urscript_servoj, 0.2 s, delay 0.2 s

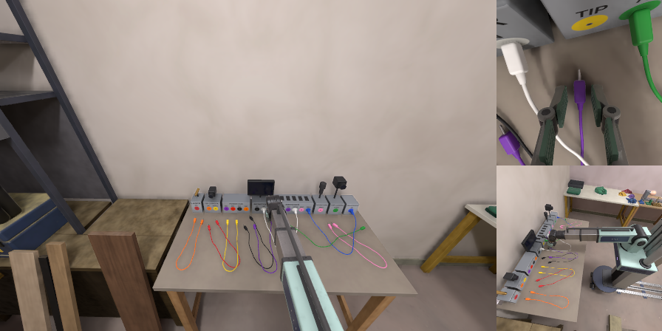R joints -5 82 118 106 -6 -64 17, 799 41 860, 32 -6 -94, -19 -98 0, 30. Torso joints 677. Base. Camera 45 172 1692, 86 2 -50, 2 -100 0
servoj([-0.0811, 1.4354, 0.118, 0.106, -0.0982, -1.1138, 0.3024])
rq_move(175)
set_torso([0.677])
set_base([0.000, 0.000, 0.0000])

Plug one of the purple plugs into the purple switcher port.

servoj([-0.0810, 1.4368, 0.118, 0.107, -0.0972, -1.1239, 0.3010])
rq_move(251)
